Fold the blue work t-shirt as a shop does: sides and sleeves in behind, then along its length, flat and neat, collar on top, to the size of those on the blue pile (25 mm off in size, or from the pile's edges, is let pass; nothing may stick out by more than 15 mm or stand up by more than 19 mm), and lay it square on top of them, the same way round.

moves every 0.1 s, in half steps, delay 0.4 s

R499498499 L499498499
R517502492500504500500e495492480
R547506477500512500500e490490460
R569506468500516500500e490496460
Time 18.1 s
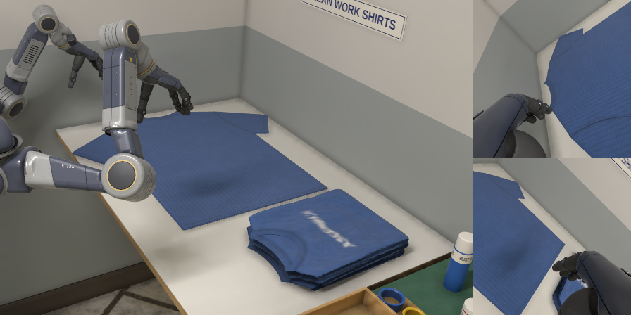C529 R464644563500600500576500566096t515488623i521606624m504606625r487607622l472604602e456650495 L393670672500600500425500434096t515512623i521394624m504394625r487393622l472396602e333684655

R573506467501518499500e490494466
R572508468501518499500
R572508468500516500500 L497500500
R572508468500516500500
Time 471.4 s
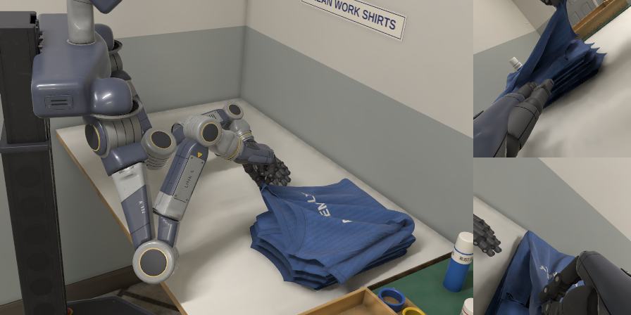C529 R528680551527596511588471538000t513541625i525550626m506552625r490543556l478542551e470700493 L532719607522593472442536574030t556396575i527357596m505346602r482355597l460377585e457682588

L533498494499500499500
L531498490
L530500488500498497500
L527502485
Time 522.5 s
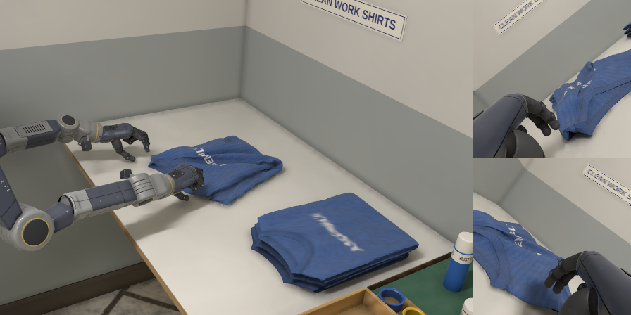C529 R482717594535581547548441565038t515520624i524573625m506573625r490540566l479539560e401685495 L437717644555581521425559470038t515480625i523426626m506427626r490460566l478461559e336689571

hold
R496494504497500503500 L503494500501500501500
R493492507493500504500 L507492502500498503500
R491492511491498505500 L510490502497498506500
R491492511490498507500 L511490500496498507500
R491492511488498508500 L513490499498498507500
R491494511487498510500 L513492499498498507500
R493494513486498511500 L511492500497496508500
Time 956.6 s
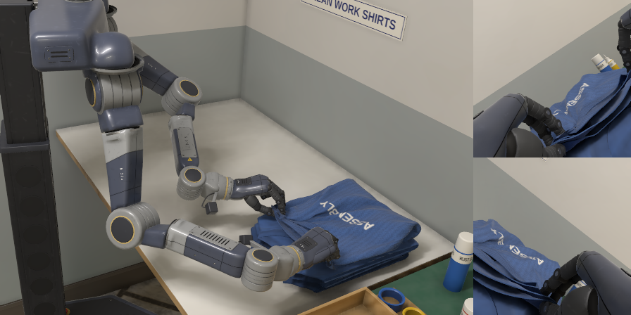C529 R566704511554572544556431545001t517538624i526554626m507555627r490543556l478542551e456686505 L541704555569572507428569493002t518462624i527444625m506446625r490457556l478458551e471658622

Rt500514493i497497497m499496494r500500503l501498502 Lt500485493i495504497m500501497r500501504l501501503
Rt498490500i498513499m500514498r500497505l501498506 Lt498510499i497489499m501485500r500503509l501503505
Rt498481500i499520500m500517498r500498505l501498507 Lt499519500i499484499m502480501r500502505l500502504
Rt499477501i499520499m500519500 Lt499522500i499483500m502480501
Rt500486501i500511500m500510501r500500502l500500503 Lt499515501i500490501m501489501r500500502l500500502
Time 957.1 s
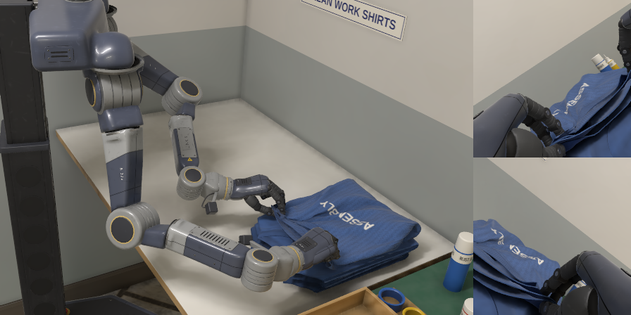C529 R566704511554572544556431545001t517538624i525554626m507555627r490543556l478542551e456686505 L540704555569572507428569493002t516462624i526443626m503447624r490457556l478458551e471658622

Rt500490501i500502500r500500502 Lt499511501i500497501m501497501
Rt500493501m500499500r500500502l500500501 Lt499509501i500501500m500501500
R499500501t500494501r500500502 L500500500m500502500r500500502l501500502
R500498503t500494501r500500502 L501498501t500507501i500501500
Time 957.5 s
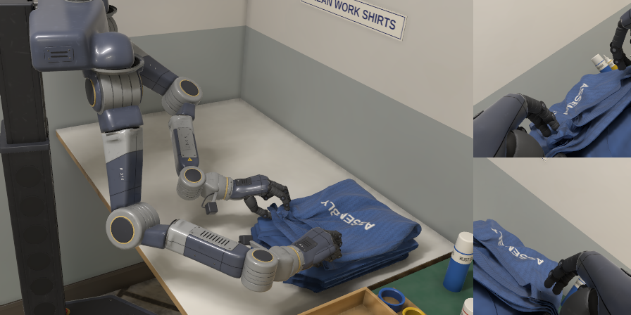C529 R566704511554572544556431545035t515524623i523574625m506573625r490541562l479539558e456686505 L540704555569572507428569493034t515475623i523426625m506426625r490459562l478461556e471658622

R501496504 L501496501t500507501
R501496504t499495500r500500501 L501496501l500500501
R501496504 L503496500
R501494504t499496500 L503496500
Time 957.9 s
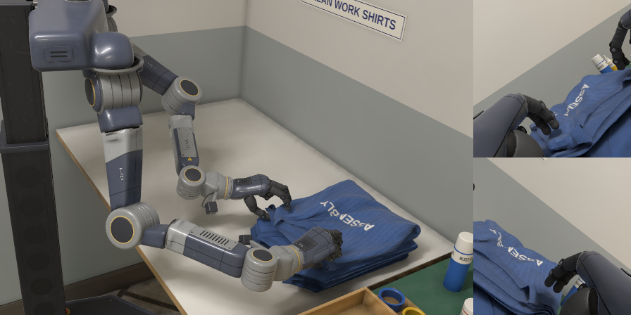C529 R566704511554572544556431545039t515520624i524574626m506574625r490540564l479539559e456686505 L541704555569572507428569493039t515480624i523426625m506426625r490460565l479461558e471658622

R501494504 L501496501t501503500
R501494504t499499501 L503496503
R501494504 L504494502t501501500
R500492503t500501500 L503494500t501500501
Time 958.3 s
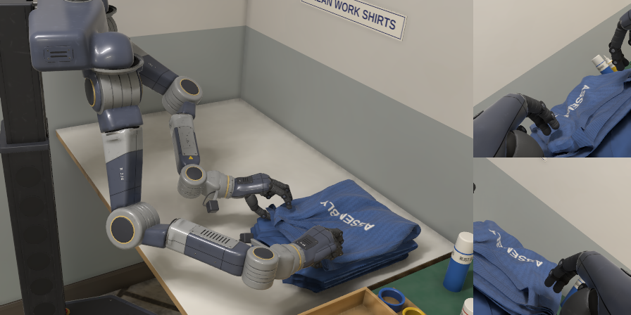C529 R567703512554572544557431545042t515517624i524574626m506574625r490540566l479539559e456686504 L541703555569572507428569493042t514483624i523426625m506426625r490460566l479461559e471657622

R500492503t500502500 L500492500t500498500
R500492503t501503499 L500492500t500497500
R500492503 L501492501t500496500
R500494503 L501494501
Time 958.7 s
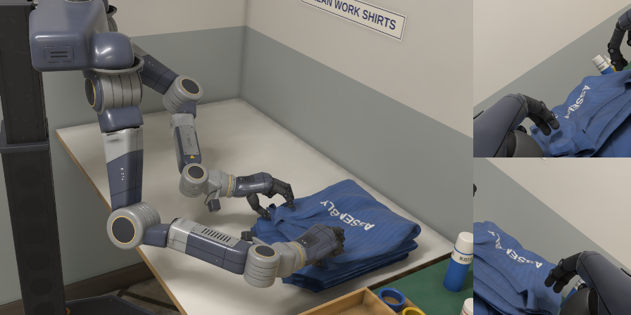C529 R567702512554572544557431545043t514516625i524574626m506574625r490540566l479539559e457686504 L542702555569572507428569493044t515485624i523426625m506426625r490460566l479461559e472657622

R497494500t500501500 L497494500t500498500
R490496495501500499500 L490496495500500497500
R482498492 L483498494
R479498492500500497500 L479500492
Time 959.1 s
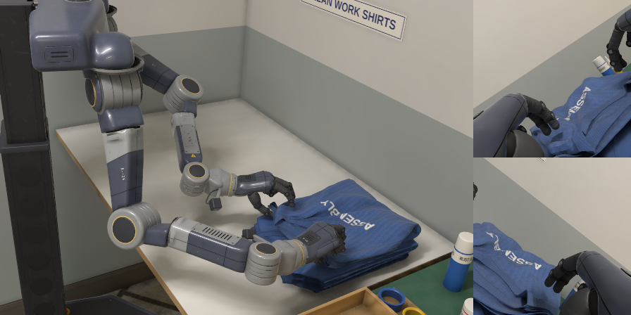C529 R568701513554572544556431545040t515519624i524574626m506574625r490540566l479539559e457686504 L543701555569572507428569493040t515482625i523426625m506426625r490460566l479461559e472657622

R480498491500500497500e489502497 L480498491500500497500
R480498491501500499500 L480498491
R480496491501500499500 L480498491
R480498491 L479498489500500497500
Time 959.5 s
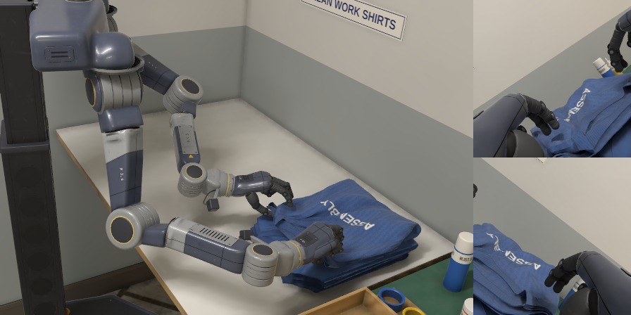C529 R566701512554571544556430545040t515519624i524574626m506574625r490540566l479539559e456686505 L541701553569572507429570493039t515480625i523426625m506426625r490460566l479461559e472657621

R480498491501500499500 L480498491
R480496491 L480498491
R480492494499500501500 L480494491500500503500e500494492
R483488494496500504500 L482488492500500506500e504490496
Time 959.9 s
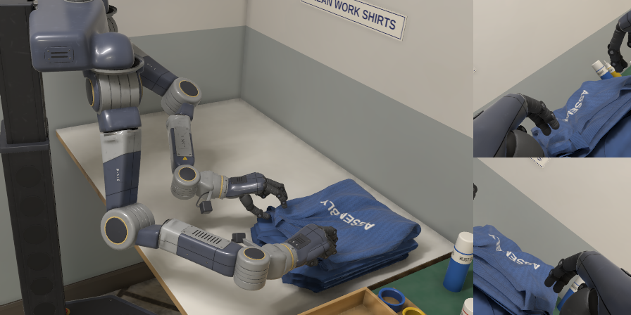C529 R562700509555570544555429544040t515520624i524574626m506574625r490540566l479539559e453687505 L537700551570571507430571493039t515480625i523426625m506426625r490460566l479461559e471658620

R485482495494500508500 L485482492500500508500
R485476495494500508500 L486476491498500510500
R485472495494498508500 L487470493498500510500
R487472495493500510500 L489472497500500511500
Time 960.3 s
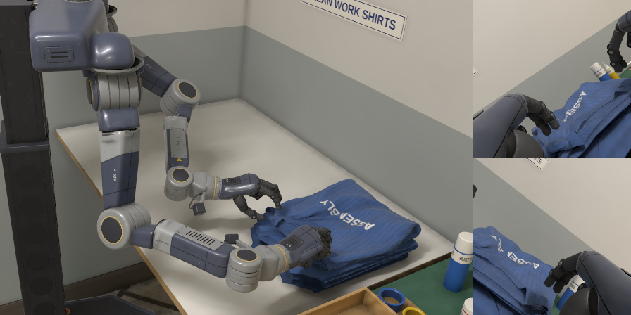C529 R559700507555571544555429544040t515520624i524574626m506574625r490540566l479539559e451687506 L533700549570571507429570493039t515480625i523426625m506426625r490460566l479461559e470658618

R492472497491500508500 L492474500498500513500
R493474498491498508500 L494476503498500513500
R494478497493498510500 L497478506500502511500
R496478498493498510500 L496478507500502511500
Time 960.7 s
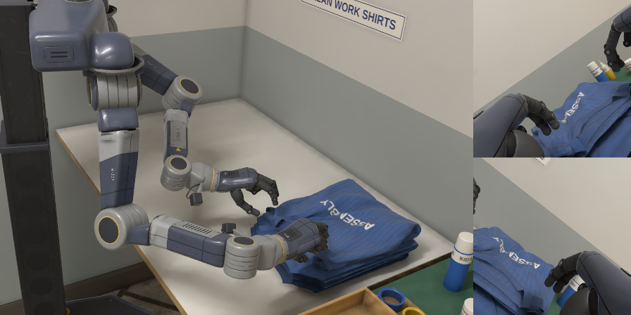C529 R556695506550576541560435547040t515520624i524574626m506574625r490540566l479539559e450687505 L531695547565576506424565492039t515480625i523426625m506426625r490460566l479461559e472656618

R496478498491498508500 L494478505500502511500
R496478498491498508500e507482472 L494478508500502511500
R497478497493498510500 L494480508500502511500
R499478496494496508500 L493480510500502511500e510486513
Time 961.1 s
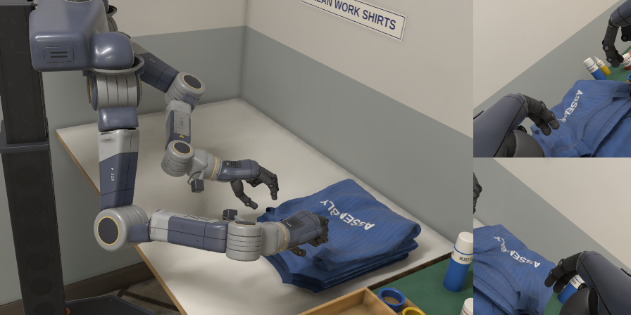C529 R555690504544582536564443552040t515520624i524574626m506574625r490540566l479539559e450685501 L530690547557582505418557493039t515480625i523426625m506426625r490460566l479461559e473654620

R500480494493496507500 L493480510500504511500
R500482494491498508500 L493480510500504511500
R500482497491498508500 L491482511500502511500
R502480496493498510500 L490482512500502511500
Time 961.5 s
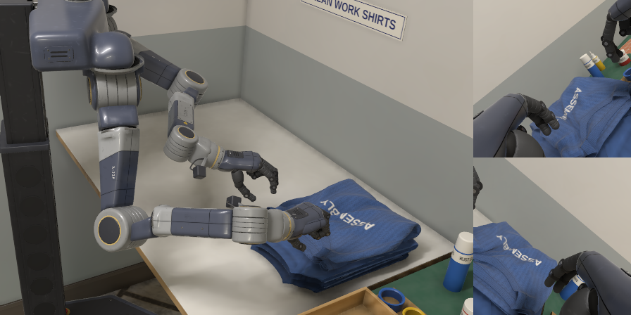C529 R554686504538587532566451556040t515520624i524574626m506574625r490540566l479539559e452682496 L528686548550587504414550494039t515480625i523426625m506426625r490460566l479461559e475652623

R500482494494498508500 L491482514500502511500
R502484496493498507500 L491484514500502511500
R503484494493498507500 L491486514500502511500
R503484494493498507500 L491486514500502511500
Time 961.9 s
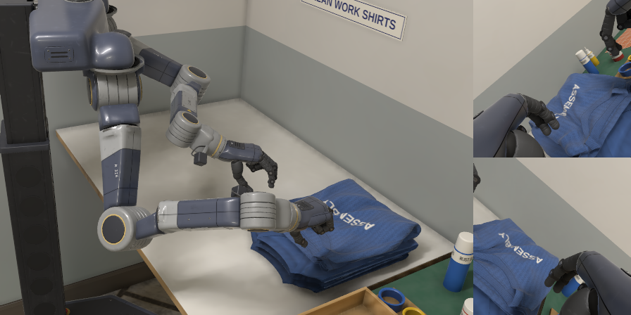C529 R555683502532591527568458560040t515520624i524574626m506574625r490540566l479539559e455678491 L527683550542591503409542495039t515480625i523426625m506426625r490460566l479461559e476650626

R503486494494498508500 L491486514498502510500
R503486494494498508500 L491486514500502508500
R504486493493498507500 L492488515500502508500
R504488493493498507500 L491488514500502508500
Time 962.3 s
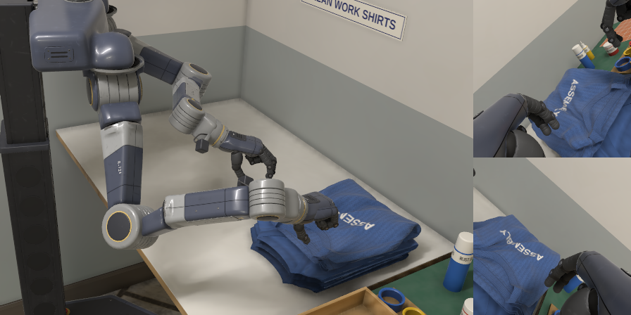C529 R555679500526594523569466563040t515520624i524574626m506574625r490540566l479539559e459674486 L525680553534594502406534497039t515480625i523426625m506426625r490460566l479461559e477649630

R504490496494498505500 L492490515500500508500
R504490496494498505500 L491490514500500508500
R504490493494500505500 L491490514500502508500e504490510
R504490493496500504500 L494492514500502508500
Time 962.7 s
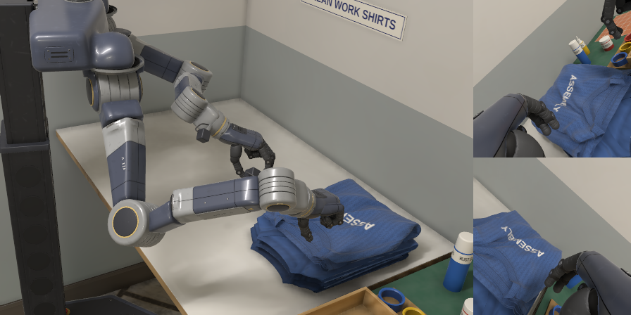C529 R557677498520596518570473566040t515520624i524574626m506574625r490540566l479539559e462669483 L523677556527596501404527498039t515480625i523426625m506426625r490460566l479461559e478648633

R504492496496498504500 L493494513
R503494497496498504500 L491494511500500506500
R501494499 L494496508
R499496499499500501500 L497498506
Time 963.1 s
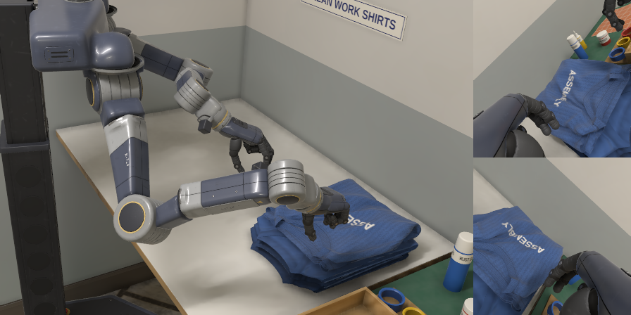C529 R558675497515598514571479567040t515520624i524574626m506574625r490540566l479539559e466665480 L522675559521598500402521499039t515480625i523426625m506426625r490460566l479461559e478647635

hold
hold
hold
R501500507t500502500i500497500m500499500 L503502500500500503500t500496500i500502500m500501500
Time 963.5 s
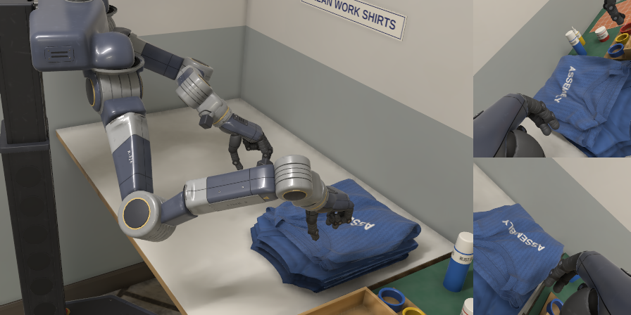C529 R559674496513598512570482569040t515520624i524574626m506574625r490540566l479539559e468662479 L521675560518598500402518499039t515480625i523426625m506426625r490460566l479461559e478647637

R502504511499500501500t501510499i500493499m500495499r500500499l500500499 L510504499t500489498i500505499m500505499r500500498l500500499
R504508516t500503500i500497500m500498500r499500500l501500500 L514506498500500503500t500496499i500502499m500502499r499500500l501500500
R505510517499498501500t501512498i499494499m500494499r500500498l500500498 L514508495500498503500t500501500i500501500m500501500l500500501
R505510517497498503500t499497500i500502500m500501500r500500501l500500501 L514510495500498503500r500500501l500500501
R505510517 L516510496500498503500
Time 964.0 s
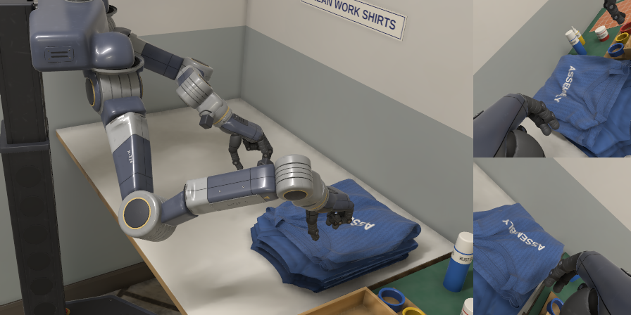C529 R559675496512598512571483569039t515520624i524574626m506574625r490540566l479539559e468662479 L521675560517599500401517499038t515480625i523426625m506426625r490460566l479461559e478647637

R507512519497500503500t499493501 L517512495498498504500
R507514519497500503500m500501501 L517512495
R507514519496500501500e507498502 L519514496500498503500
R505516520496498501500 L519516493498498504500
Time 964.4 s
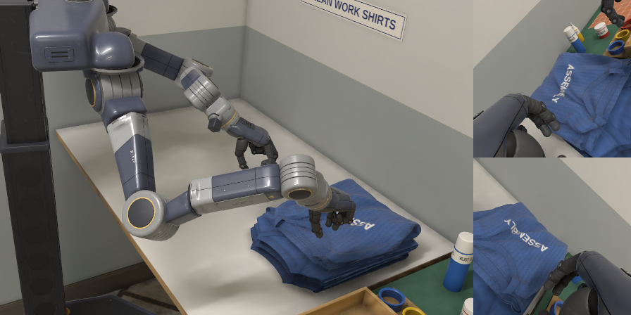C529 R561677499510599511570485570024t516529623i523568625m506569625r490540565l479539558e470662480 L525677559514599501401514498033t515476624i523429625m506428625r490460566l479461560e478647635

R507516519497498503500 L519516493500498506500
R507518519497498503500 L517518495501498504500
R505520520497500503500 L517518495500498503500
R505520520497500503500 L517518495498498504500
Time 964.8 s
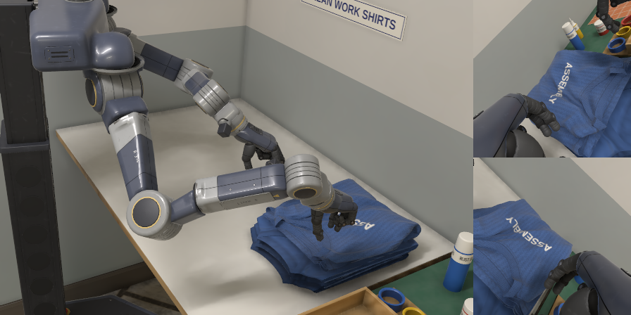C529 R563681503508599509570488570034t515522624i524571625m506572625r490540566l479539560e471662481 L529680558511599500401511497033t515477624i523429625m506428625r490460566l479461560e478647633

R505520517497498503500 L516520496498498504500
R504520516497498503500 L516520496498498504500
R504522516496500504500 L514522498500498506500
R504522516 L513522496500498506500e501492483
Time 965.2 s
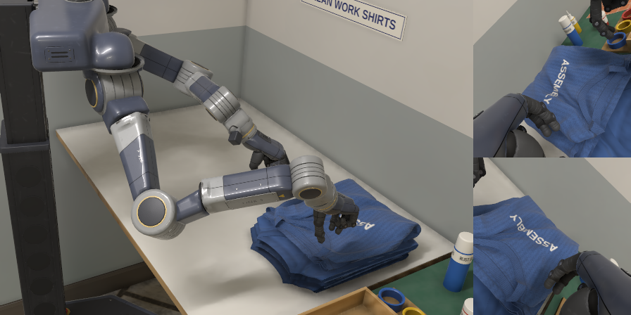C529 R564685507506600506570491571034t515522624i524571625m506572626r490540566l479539560e473663483 L534684557508600501400508495033t515477624i523429625m506428625r490460566l479461560e478647630

R502522514497498503500 L511520495500498503500
R502520514 L513520496
R502520514 L510522496499500501500
R501522513 L509522497
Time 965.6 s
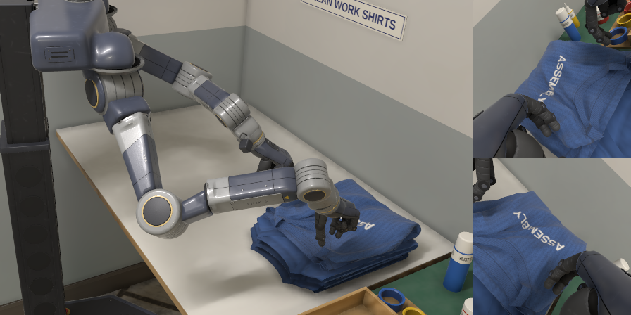C529 R566690510503600504570495572034t515522624i524571625m506572626r490540566l479539560e475663484 L538689556503600500400503494033t515477624i523429625m506428625r490460566l479461560e478647627

R500522511 L509522497
R498522510 L506522497
R498520507 L503520497
R498518504 L500520500
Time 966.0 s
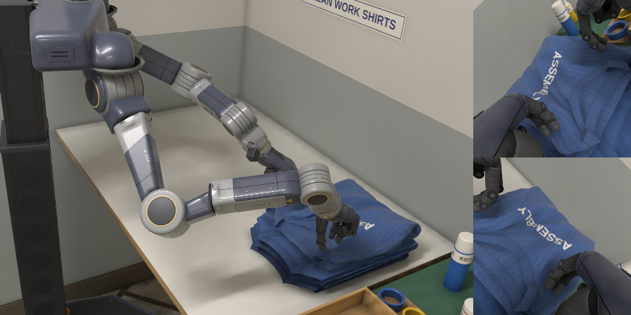C529 R567695513502600502569497572034t515522624i524571625m506572626r490540566l479539560e476664486 L541694554501600500400501493033t515477624i523429625m506428625r490460566l479461560e477647623

R497518503e499502499 L499518501
R497516503 L499516501
R497512500 L497514500
R497512500 L496512501
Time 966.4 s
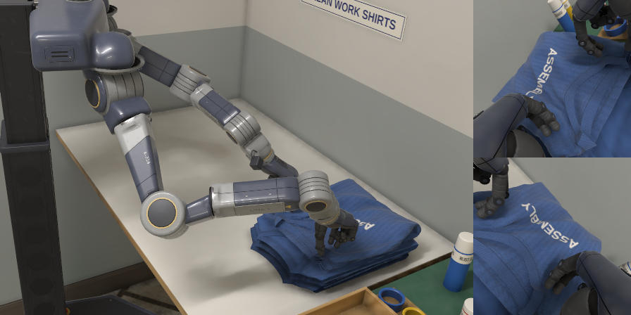C529 R567700515502600503569497572034t515522624i524571625m506572626r490540566l479539560e476667488 L543700553501600500400501493033t515477624i523429625m506428625r490460566l479461560e476648621

L497508503
hold
hold
hold
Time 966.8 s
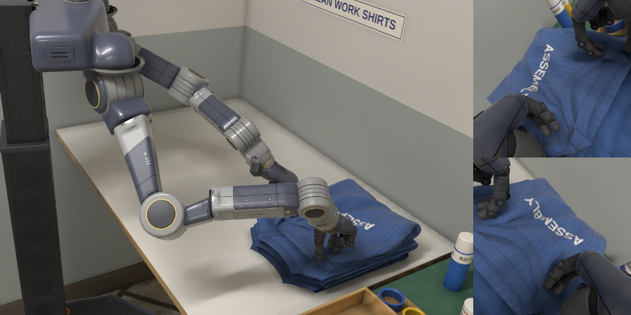C529 R567704515502600502569497572034t515522624i524571625m506572626r490540566l479539560e475667488 L543704553501600500400501493033t515477624i523429625m506428625r490460566l479461560e476649621

R500500503501500499500t500504500i500497500m500496499 L499502501500500494500t500496500i500503500m500503500
R501502504t500505500i500495500m500494500 L499504501502500490500t500495500i500505500m500505500
R500500506501500499500t500505500 L501502501502500493500t500495500
R501500504t500504500i500495500m500495500 L503500503500500497500t500496500i500505500m500504500
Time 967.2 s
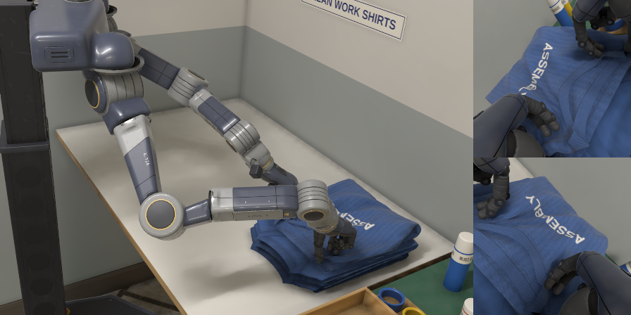C529 R567705515502600503569497572034t515522624i524571625m506572626r490540566l479539560e475668488 L543705553501600500400501493033t515477624i523429625m506428625r490460566l479461560e475650620

R503500506500500497500t500504500i500495500m500494500 L504500502500500497500t500496500i500505500m500504500
R503500506502500496500t500504500i500495500m500494500 L504502502500500497500t500496500i500505500m500504500
R501500504t500504500i500495500m500495500 L501500501500500497500t499496500i500505500m500504500
R501500504501500499500t500504500i500495500m500494500 L501500501499500496500t499496500i500505500m500504501
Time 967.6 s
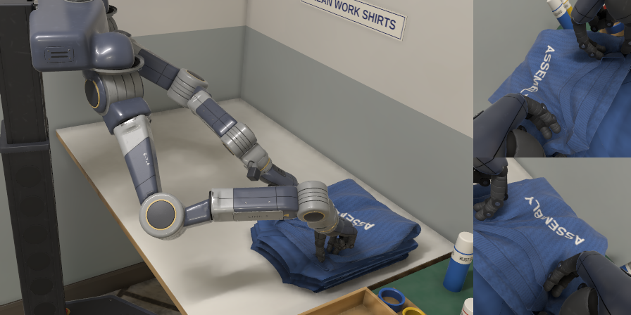C529 R568705516503600504569495572026t515526624i524567625m506567626r490540566l479539560e475668489 L544705553506600501400506493025t515473624i524433625m506433625r490460566l479461560e475651621

R503500506503500497500t500504500i500495500m500494500 L504502502500498494500t500495500i500505500m500504501
R501500504t500505500i500495500m500494500 L504502502502500493500t500495500i500506500m500505500
R500500503504502496500t500505500i500495500m500494500 L501500501502500493500t500495500i500506500m500505500
R501500504506500495500t500505500i500495500m500494499 L501500501500500492500t500494500i500506500m500505500
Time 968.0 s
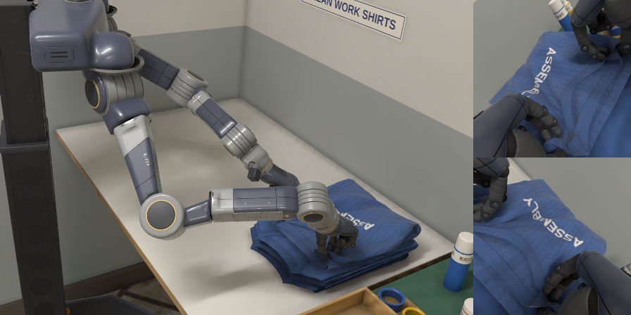C529 R569706517505600505569493572016t515530624i524561625m507561626r490540566l479539560e475669489 L545705553508600500401508493015t515469625i524438626m506438625r490460566l479461560e475651621

R500500503504500496500t500506500i500494500m500493499 L501502501499500493500t500492499i500507499m500505500
R500500503503500497500t500507499i500494499m500493499 L501502501500500494500t500496499i500507499m500506500
Rt500504499i500493498m499493499 Li500507498m500507499
Rt501514496i498493498m499494497l500500499 L499502501m500507499
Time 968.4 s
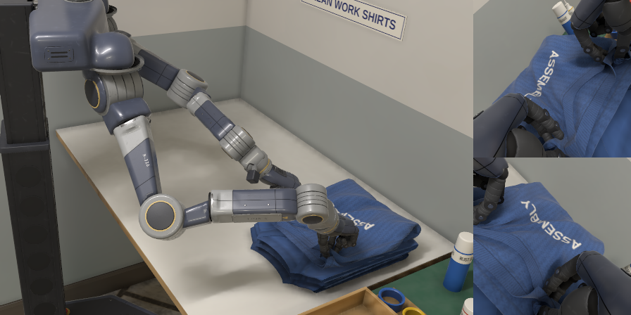C529 R570705518508599508569489572006t515534625i524555626m507555626r490540566l479539560e475669490 L546705554513599501401513493007t515466625i524444626m507443626r490460566l479461560e475651621

R497500500501500499500t503529489i496488495m498488493r500500497l500500497 L499500501500500497500t501486496i498505498m499505497
R497496500504500496500t505542479i493482491m498483488l501500497 L496496501500500494500t503471490i496510496m498510494r500500498l500500498e503496503
R496492501506500495500t506544477i493480490m497481488r500500497 L496492501500500494500t505458481i494516493m498516490r500500497l501500497
R494490500507500493500m498481488r500500497l501501497 L496490501500500492500t506456477i493520491m498518489
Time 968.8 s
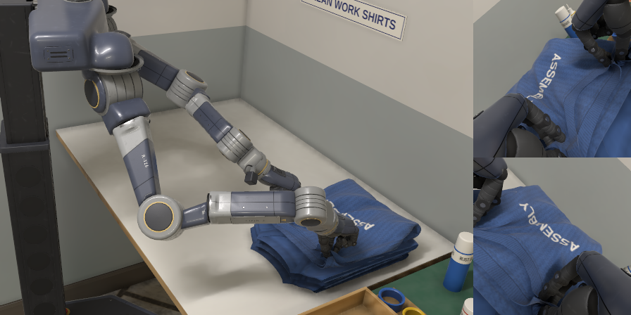C529 R570705518509599510568487572002t515533626i525550626m507551627r490540566l479539560e474670490 L547705554517599501402517493004t515468626i525450626m507448626r490460566l479461560e475652621

R494488497507500493500r500500497 L494488503499500490500i493520490r500500497l501499497
R494486497506500492500 L493488501500500492500t506458477i493521490r500500497
R492486497507500490500t506543477m498481488r500500497l500500498 L492488500502500490500t506457477m498518489l500500498
R492486497509500492500l500500498 L490486498500500489500r500500497l500500498
